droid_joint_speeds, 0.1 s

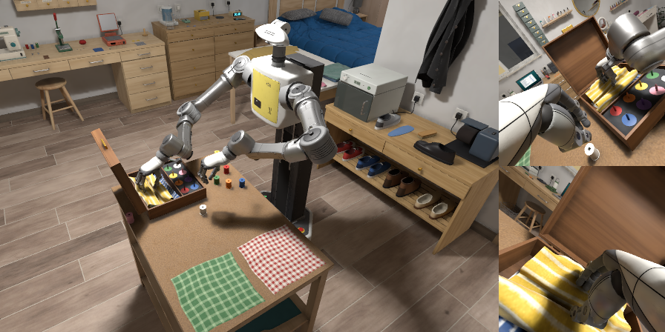R joints 51 22 -62 84 11 -69 71, 751 -20 58, 18 1 -98, 98 3 18, 36, tips 14 25 134, 25 77 135, 7 76 135, -11 78 131. L joints 70 76 -99 137 11 -51 99, 547 183 167, 14 -15 -98, -95 26 -17, 4, tips 17 -40 134, 24 -60 135, 7 -61 135, -11 -61 132. Torso joints 722. Base. Camera 1041 1199 1054, -46 -66 -59, -83 56 2

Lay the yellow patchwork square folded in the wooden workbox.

[0.01, -0.01, 0.00, -0.02, 0.06, -0.01, -0.03, 0.66, 0.000, 0.000, 0.000, 0.000, 0.000, 0.000, 0.000, 0.000, 0.000, 0.000, 0.000, 0.000, 0.00, 0.00, 0.00, 0.00, 0.00, 0.00, 0.00, 0.96, 0.000, 0.000, 0.000, 0.000, 0.000, 0.000, 0.000, 0.000, 0.000, 0.000, 0.000, 0.000, 0.000, 0.000, 0.000, 0.00]
